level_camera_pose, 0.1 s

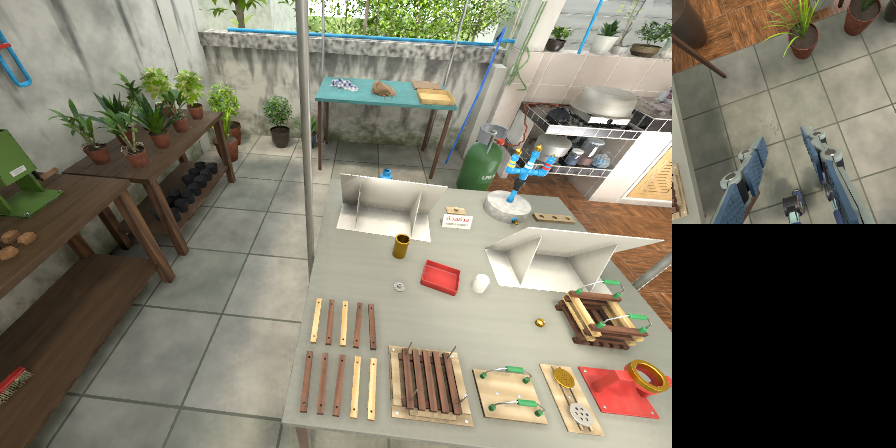R 298 444 -307, 32 94 -5, -16 0 -99, 48. Base. Camera 864, 2 67 74, 100 -4 0
R575611173532594495484500401048 B500500500

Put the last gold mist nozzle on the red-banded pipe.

B549488552
